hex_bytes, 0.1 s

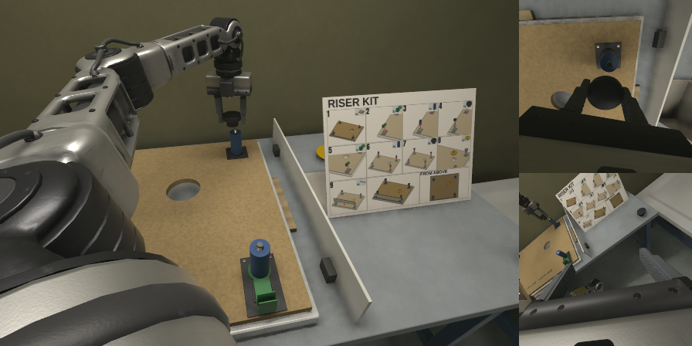R 362 96 -119, 0 58 81, 96 22 -16, 110. L -77 293 625, 0 100 0, 100 0 -9, 52. Base. Head 50 38. Camera 1233, 0 62 79, 100 0 0

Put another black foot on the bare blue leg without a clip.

8008008008008008000008067FF8047F28027C79E0800800800800800
